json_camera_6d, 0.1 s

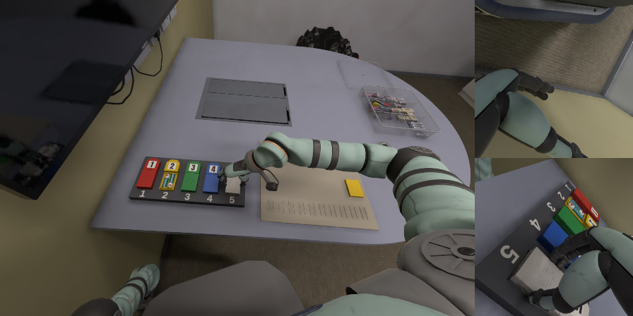R -13 83 601, -7 58 81, -99 -10 -1, 40, tips 14 13 105, 17 65 105, 3 65 105. L -342 598 608, -35 78 -52, -16 -59 -79, 81, tips 13 10 103, 18 -89 104, 3 -90 105. Base. Head -17 46. Camera 1326, 5 -58 -81
{"right": {"position": [-0.013, 0.083, 0.601], "rotation": [-0.074, 0.810, -0.582, -0.995, -0.099, -0.011], "gripper": 0.040, "thumb": [0.014, 0.013, 0.105], "index": [0.017, 0.065, 0.105], "middle": [0.003, 0.065, 0.105]}, "left": {"position": [-0.342, 0.598, 0.608], "rotation": [0.924, 0.194, -0.330, -0.157, -0.592, -0.790], "gripper": 0.081, "thumb": [0.013, 0.010, 0.103], "index": [0.018, -0.089, 0.104], "middle": [0.003, -0.090, 0.105]}, "base": [0.000, 0.000, 0.000], "head": [-0.300, 0.799]}

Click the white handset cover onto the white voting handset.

{"right": {"position": [-0.013, 0.083, 0.602], "rotation": [-0.074, 0.810, -0.582, -0.995, -0.100, -0.012], "gripper": 0.025, "thumb": [0.016, 0.042, 0.096], "index": [0.017, 0.046, 0.101], "middle": [0.004, 0.056, 0.103]}, "left": {"position": [-0.342, 0.598, 0.608], "rotation": [0.924, 0.194, -0.330, -0.158, -0.592, -0.791], "gripper": 0.081, "thumb": [0.013, 0.010, 0.103], "index": [0.018, -0.089, 0.104], "middle": [0.003, -0.090, 0.105]}, "base": [0.000, 0.000, 0.000], "head": [-0.299, 0.799]}
